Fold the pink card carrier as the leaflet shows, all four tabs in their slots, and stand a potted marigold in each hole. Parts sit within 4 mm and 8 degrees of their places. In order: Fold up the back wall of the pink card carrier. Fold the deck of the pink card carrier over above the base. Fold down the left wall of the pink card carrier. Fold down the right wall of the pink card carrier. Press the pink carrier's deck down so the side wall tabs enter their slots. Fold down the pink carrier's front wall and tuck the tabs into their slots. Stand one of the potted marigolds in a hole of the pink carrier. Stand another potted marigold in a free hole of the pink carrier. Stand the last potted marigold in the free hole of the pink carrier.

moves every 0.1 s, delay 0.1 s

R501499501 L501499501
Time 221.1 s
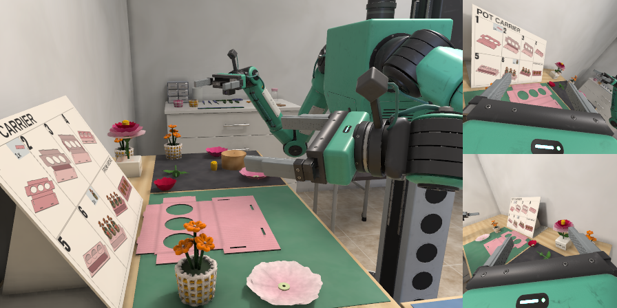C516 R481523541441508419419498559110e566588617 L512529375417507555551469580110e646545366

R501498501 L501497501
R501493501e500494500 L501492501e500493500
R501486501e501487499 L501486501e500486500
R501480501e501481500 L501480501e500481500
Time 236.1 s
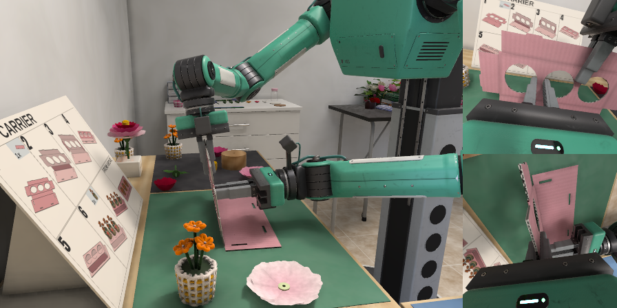C516 R487562436515597482598487513003e509519534 L491565418401508487487500599013e625538383

R501500501499500502500 L502502502500500499540
L504500502500500499530
R501501501499500502500 L510497502
L526495500500500498500
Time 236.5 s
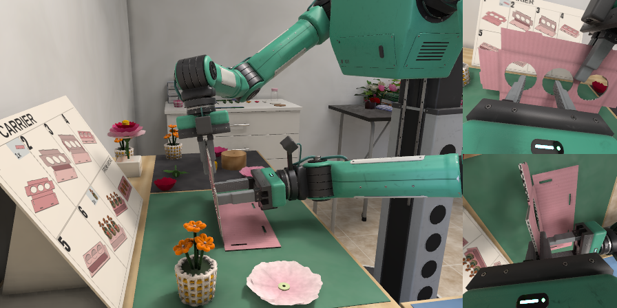C516 R488562436513597481599489513003e509519534 L493566419401509487487500599055e626538383

R502502501499500503500 L540492495501500495500
R503505501499500507500 L537488480501500489500
R503509501498500512500 L528485466502501483500
R502511501498500516500 L522483459502501480500
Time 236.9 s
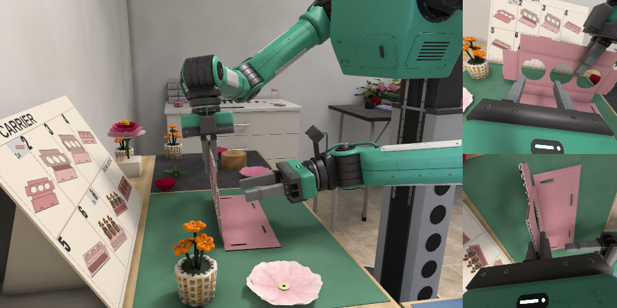C516 R489562436504598480599499513003e509520536 L508561411404525488488500599055e637523370

R501512501497500519500 L518484461502500479500
R502514501497500521500 L511485466503500478500
R503514502497500520500 L506487474503500478500
R505513502497500519500 L502488480503500479500
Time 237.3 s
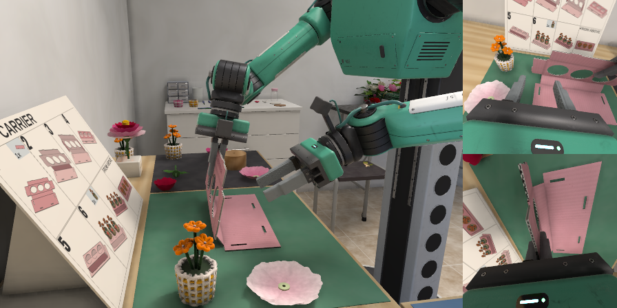C516 R489565436474594476595529512003e510523541 L514555396417555490488500599055e636498356

R505513502497500519500 L499489485503500479500
R505513502497500519500 L496490488503500479500
R505513502497500518500e505507504 L494491492502500478500
R505514502497500518500 L493493496502500478500
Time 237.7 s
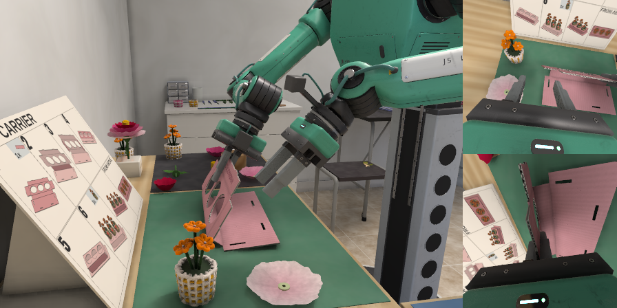C516 R491569436447581473582557510003e512527543 L512552390438578493489500599055e628490353

R505515502497500518500 L493497500503500478500
R505517502497500519500 L492501504503499479500
R505518502497500518500 L490505509503499479500
R504517502498500515500 L488511515503500478500
